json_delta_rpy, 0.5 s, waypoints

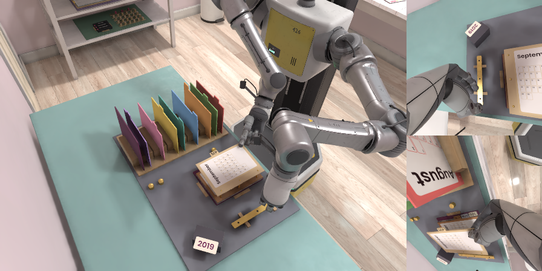R 566 211 66, 90 42 -15, -11 -11 -99, 0, tips 18 45 133, 18 57 135, 7 49 68, -11 46 60. L 634 402 94, -51 -23 -83, -75 -36 56, 32, tips 15 -27 134, 25 -75 135, 7 -75 135, -11 -44 71. Base. Camera 1092 633 853, -43 -51 -75, -77 64 1

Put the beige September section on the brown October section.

{"right": {"position": {"x": -0.1, "y": 2.3, "z": -4.6}, "rotation": {"roll": -5.9, "pitch": 0.5, "yaw": -0.1}, "thumb": {"thumb_x": 5.0, "thumb_y": 39.0, "thumb_z": -23.0}, "index": {"index_x": 10.0, "index_y": -43.0, "index_z": -30.0}, "middle": {"middle_x": 0.0, "middle_y": 0.0, "middle_z": -0.2}, "ring": {"ring_x": 0.0, "ring_y": -0.8, "ring_z": 0.7}}, "left": {"position": {"x": -0.3, "y": 0.1, "z": 0.1}, "thumb": {"thumb_x": -0.1, "thumb_y": 0.1, "thumb_z": -0.4}, "index": {"index_x": 0.0, "index_y": -0.2, "index_z": 0.0}, "middle": {"middle_x": 0.0, "middle_y": -0.8, "middle_z": 0.2}, "ring": {"ring_x": 0.0, "ring_y": -0.4, "ring_z": 0.2}}, "base": {"forward": -0.1, "left": -0.1, "turn_left": 0.0}}
